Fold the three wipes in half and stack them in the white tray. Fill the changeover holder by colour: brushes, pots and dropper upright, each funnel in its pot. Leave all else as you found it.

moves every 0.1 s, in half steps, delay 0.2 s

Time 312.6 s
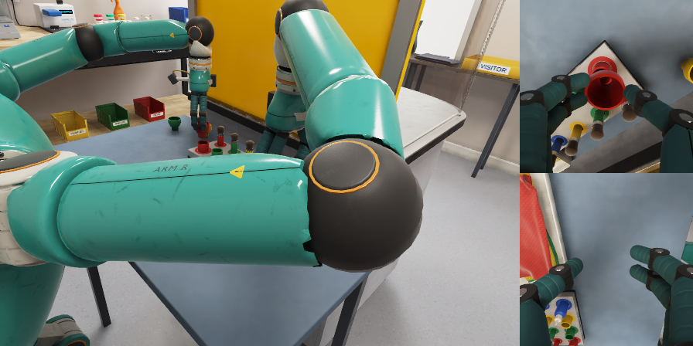C531 R520571369500600500431500428049t500466645i512533647m488533647e525535298 L469589469499600500498500600036t500527645i512475647m488473647e396543475

hold
L500500500
hold
L502502499
L500502497498500501500
L500504497500500503500
L500508497
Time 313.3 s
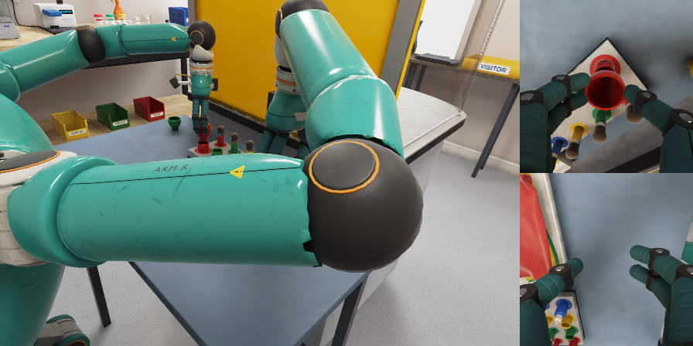C531 R520571369500600500431500428049t500466645i512533647m488533647e525535298 L470590468499600499498501600036t500527645i512475647m488473647e398545475

L500510500
L498510501
L500510500
L500512500
L500512500
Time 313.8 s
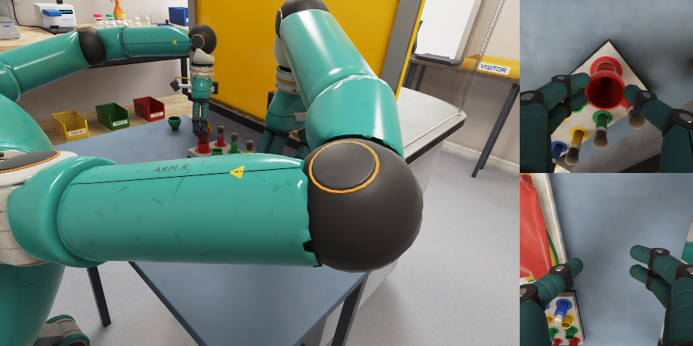C531 R520571369500600500431500428049t500466645i512533647m488533647e525535298 L470593468498600500498500600036t500527645i512475647m488473647e398545475

L500512500
L500510500
hold
hold
hold
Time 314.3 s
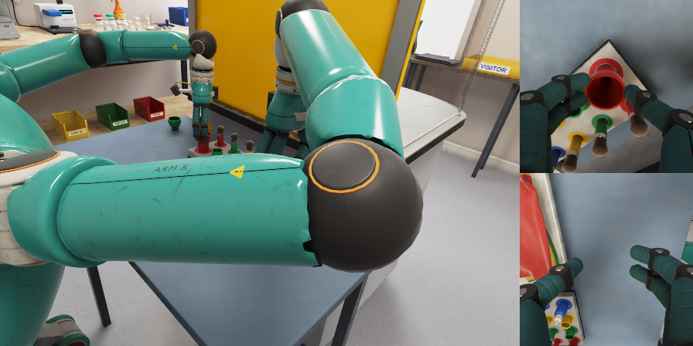C531 R520571369500600500431500428049t500466645i512533647m488533647e525535298 L470596468498600500498500600036t500527645i512475647m488473647e398547475

hold
L500502500t500494499i500504499m500505499
Lt500498500i500501500m500502500
Lt500501500i500499500m500499500
Lt500502500i500498500m500498500
Lt500503500i500497500m500497500
Lt500504500i500496500m500496500
Lt500507500i500492500m500494500
hold
Lm500497500
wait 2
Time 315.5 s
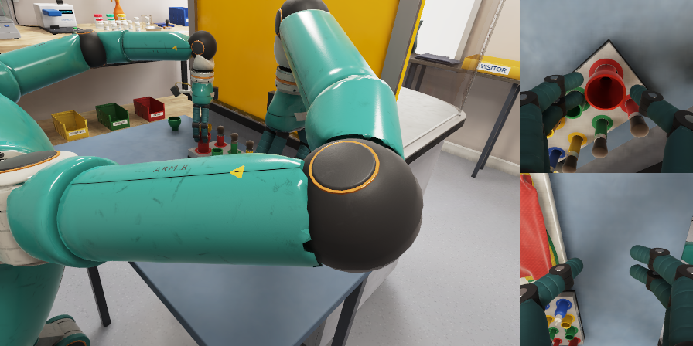C531 R520571369500600500431500428049t500466645i512533647m488533647e525535298 L470596468498600500498500600051t500535646i512467647m488466647e398547475

hold
L500490500
L500478500
L500470500
L498466504t500501500i500499500m500499500
L489460517500502497500
L477460532500504497500
